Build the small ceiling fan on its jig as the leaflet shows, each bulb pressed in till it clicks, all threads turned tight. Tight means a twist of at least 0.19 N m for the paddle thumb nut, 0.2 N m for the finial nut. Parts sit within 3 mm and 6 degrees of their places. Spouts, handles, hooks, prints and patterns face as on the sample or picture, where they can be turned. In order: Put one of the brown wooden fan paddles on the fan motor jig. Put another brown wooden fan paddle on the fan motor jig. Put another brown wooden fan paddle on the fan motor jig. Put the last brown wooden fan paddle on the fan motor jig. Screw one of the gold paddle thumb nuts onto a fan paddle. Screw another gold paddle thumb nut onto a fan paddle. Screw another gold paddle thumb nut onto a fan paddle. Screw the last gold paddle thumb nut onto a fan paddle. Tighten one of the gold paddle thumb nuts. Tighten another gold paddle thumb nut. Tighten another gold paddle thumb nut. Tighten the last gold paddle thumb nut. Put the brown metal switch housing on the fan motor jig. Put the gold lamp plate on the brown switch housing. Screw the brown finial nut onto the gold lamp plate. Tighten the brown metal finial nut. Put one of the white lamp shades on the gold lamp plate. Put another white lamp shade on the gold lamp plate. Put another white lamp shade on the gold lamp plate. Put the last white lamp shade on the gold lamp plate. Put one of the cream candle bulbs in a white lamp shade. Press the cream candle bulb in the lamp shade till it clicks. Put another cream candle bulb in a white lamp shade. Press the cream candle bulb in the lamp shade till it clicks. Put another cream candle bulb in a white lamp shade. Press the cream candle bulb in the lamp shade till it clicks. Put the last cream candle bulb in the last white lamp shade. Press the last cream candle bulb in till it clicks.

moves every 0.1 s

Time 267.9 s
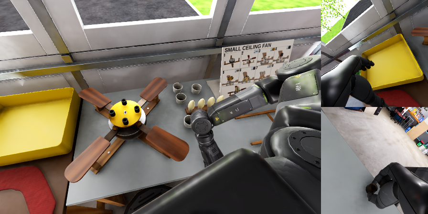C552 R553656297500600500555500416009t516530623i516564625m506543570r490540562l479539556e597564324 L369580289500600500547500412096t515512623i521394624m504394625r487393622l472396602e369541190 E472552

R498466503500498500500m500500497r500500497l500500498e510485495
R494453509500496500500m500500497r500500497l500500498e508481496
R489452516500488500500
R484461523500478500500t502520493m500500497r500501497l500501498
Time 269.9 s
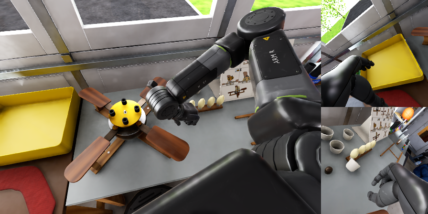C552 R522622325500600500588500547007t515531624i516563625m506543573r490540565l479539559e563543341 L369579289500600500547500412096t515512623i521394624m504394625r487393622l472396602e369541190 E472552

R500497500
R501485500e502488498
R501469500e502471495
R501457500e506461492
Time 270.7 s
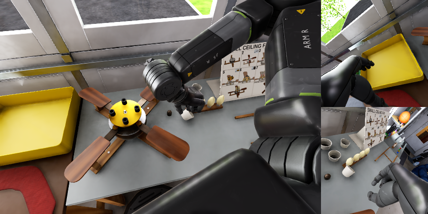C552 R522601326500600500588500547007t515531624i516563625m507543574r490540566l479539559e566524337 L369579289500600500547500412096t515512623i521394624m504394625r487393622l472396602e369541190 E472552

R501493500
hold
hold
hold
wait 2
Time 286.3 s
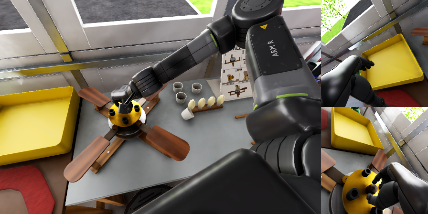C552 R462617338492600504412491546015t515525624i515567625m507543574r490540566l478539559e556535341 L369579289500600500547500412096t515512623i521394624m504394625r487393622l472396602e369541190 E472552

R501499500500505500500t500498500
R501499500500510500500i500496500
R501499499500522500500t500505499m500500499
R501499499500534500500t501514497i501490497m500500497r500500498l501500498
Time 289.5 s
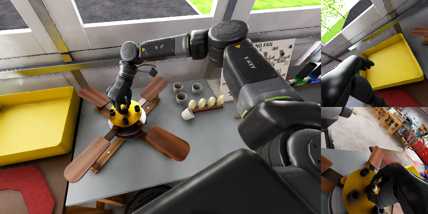C552 R462618337496600492445491417010t518529624i517562625m507545563r490543556l478541551e546551343 L369579289500600500547500412096t515512623i521394624m504394625r487393622l472396602e370541189 E472552

hold
Rt504526490i504477491
hold
R502499500500500500500
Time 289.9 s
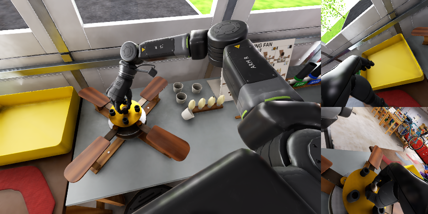C552 R462618337496600492444492417009t522530624i515563625m507545563r490543556l478541551e545551343 L369579289500600500547500412096t515512623i521394624m504394625r487393622l472396602e370541190 E472552

Rt500525491i505476490
R501499499
Rt499525491i502474489
Rt505526490i493473486
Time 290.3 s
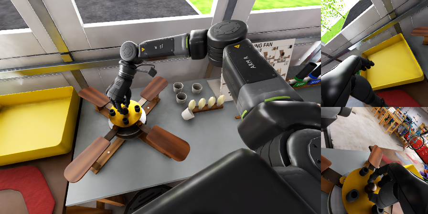C552 R462618337496600492444492418007t513530624i528561625m507545563r490543556l478541551e545551343 L369579289500600500547500412096t515512623i521394624m504394625r487393622l472396602e370541189 E472552

Rt510526490i492473486
Rt512526490i495473487
Ri500475489
Rt504522493i502481493
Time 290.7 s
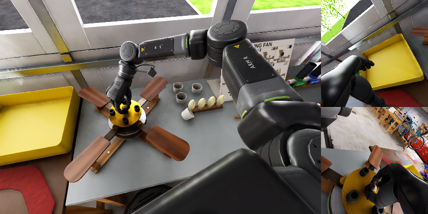C552 R461618338496600493444492418010t521529624i524562625m507545563r490543556l478541551e545551343 L369579289500600500547500412096t515512623i521394624m504394625r487393622l472396602e370541190 E472552

R503499498500498501500t498509498i498492497
R505498497500496501500t497500500i492501500
R503498498500494501500t497499500i499501500
R502498499500490501500t498498500i500501500
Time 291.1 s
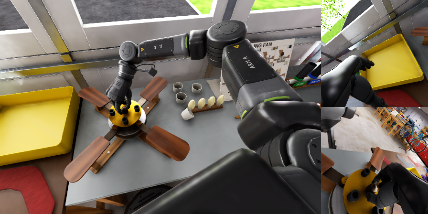C552 R462618337496600492449491414013t518527624i516565626m507545563r490543556l478541551e544551343 L369579289500600500547500412096t515512623i521394624m504394625r487393622l472396602e369541190 E472552

R501498500500481500500t499498499i500501499
R501496500500470500500t499496500i500504500m500500501r500499501l500500501
R501496500500457500500t498497500i500505500m500499505r500498503l500500503
R501498500500446500500m500498507r500497505l500499503
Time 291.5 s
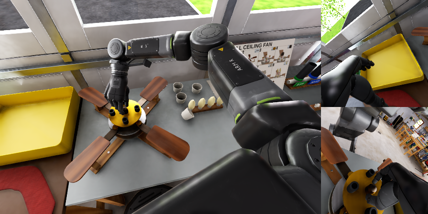C552 R462617337499600491492491401018t517523624i516569625m507544566r490542558l478541553e533552342 L369579289500600500547500412096t515512623i521394624m504394625r487393622l472396602e369541190 E472552

R501499499500440500500i499502500m500498507r500498506l501498505
R501499498500437500500t499500500m499500506r500499504l500499503
R501499499501438499500t499500500m499501504l500500503
R501499499501437499500m500500502r500500502l500500502
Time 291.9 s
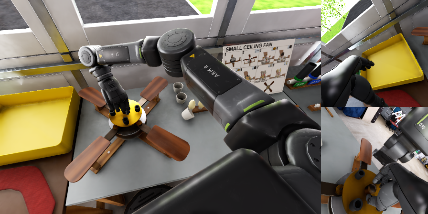C552 R463617337505600493568491427019t516523624i515571625m506543573r490540563l478540557e512553335 L370579289500600500547500412096t515512623i521394624m504394625r487393622l472396602e370541190 E472552

R502499500501437500500m500501502r500500502e469479484
R502498500501437500500r500500502
R502498501501437500500r500500502l501500501e490472492
R502500500500437499500
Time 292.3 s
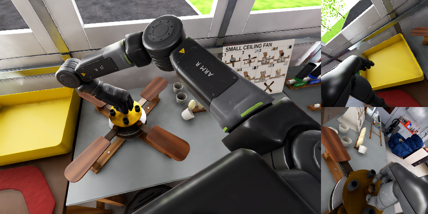C552 R463617338508600500600492503019t515523624i515571625m506544574r490540565l479540559e505545331 L370579289500600500547500412096t515512623i521394624m504394625r487393622l472396602e370541190 E472552

R502499500500438499500
R502499500500437500500
R501499499500438501500
R502499499500438500500
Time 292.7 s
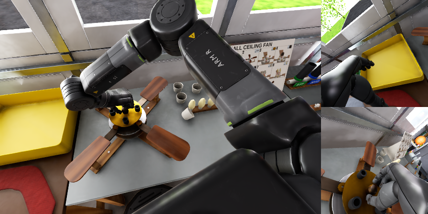C552 R463617338505600506564492577019t515523624i515571625m506544574r490540566l479540559e509535332 L370579289500600500547500412096t515512623i521394624m504394625r487393622l472396602e370541190 E472552

R501499499500438500500l500499501e538493516
R501499499500438500500e547501519
R501499500500438501500
R502499500500438501500
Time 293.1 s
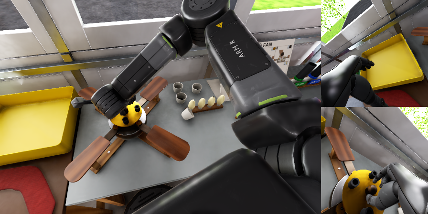C552 R462617338499600508485492598019t515523624i515571625m506544574r490540566l479539560e526532338 L370579289500600500547500412096t515512623i521394624m504394625r487393622l472396602e370541190 E472552

R502498500500439500500
R501499499500440500500e563502507
R501500499500447501500e561516506
R502503501500455501500e551523504
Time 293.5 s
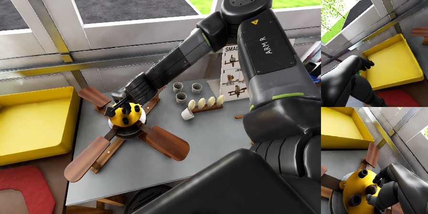C552 R462617337494600505421492560019t515523624i515571625m506544574r490540566l479539560e549532341 L369579289500600500547500412096t515512623i521394624m504394625r487393622l472396602e369541190 E472552

R502502502500472501500
R500501502500488501500
R500499501
hold
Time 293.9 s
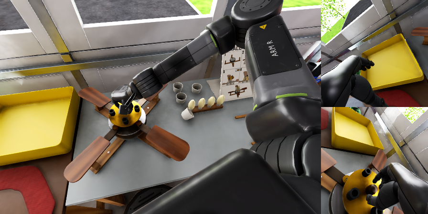C552 R462618337492600504411491545019t515523624i515571625m506544574r490540566l479539560e556535341 L369579289500600500547500412096t515512623i521394624m504394625r487393622l472396602e369541190 E472552

hold
Rt500504500i500496500
R502500500499502500500i500495500
Rt500504500i500495500
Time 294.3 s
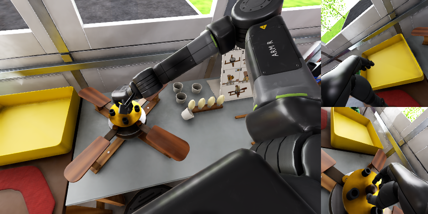C552 R462618338493600504412492547015t516525624i515567625m506544574r490540566l479539560e556535341 L369579289500600500547500412096t515512623i521394624m504394625r487393622l472396602e369541190 E472552

R501500500500503500500t500499500i500495500
R500499500500505500500t500506499i501494499m500500499r500500499l500501499
R500499500500510500500t501516496i502486495m500500497r500500497l501500498
R501499500500521500500t502524492i503479491l501500497
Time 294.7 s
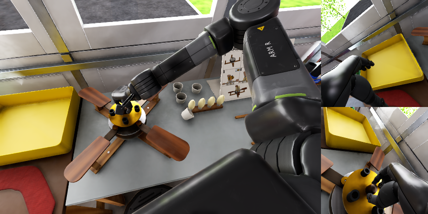C552 R462618338493600504417492555011t515527624i516562625m506544572r490540564l479539558e555536341 L369579289500600500547500412096t515512623i521394624m504394625r487393622l472396602e369541190 E472552

R501499499500534500500t502524492m500500497r500500497l501500497
R501499500500548500500t503525492i504479492m500500497r500500497
R500498500501557500500m500500497r500500497l501500497
R500498500501561500500t504528490i504476490m500500497r500500497
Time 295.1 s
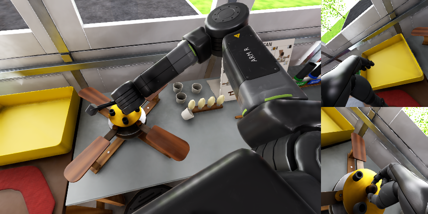C552 R462618338497600507467492594010t513528624i518562625m506544569r490540561l479539555e542542342 L369579289500600500547500412096t515512623i521394624m504394625r487393622l472396602e369541190 E472552

R500499500501562500500t506528490m500500497r500500497l500500498
R501499500501562500500m500500497r500501497l500500498e441507487
R501499500500562499500t510528490m500500497l500501498e445498483 Le500501500
R501499500500562499500e449488480 Le500500499
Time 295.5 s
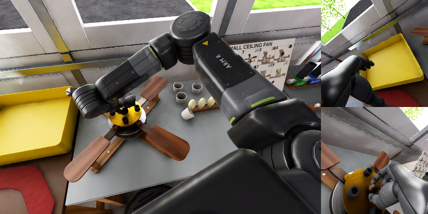C552 R463618338504600507548492588009t511529624i519561625m506544565r491540558l479540552e520545338 L369579289500600500547500412096t515512623i521394624m504394625r487393622l472396602e370541190 E472552

R501498500500563499500t511527490m500501497r499501499l500501499e456489479
R501499501501562500500e464493481
R501498501500562500500e474503487
R501498501500562500500t510527490r500501499l500501499
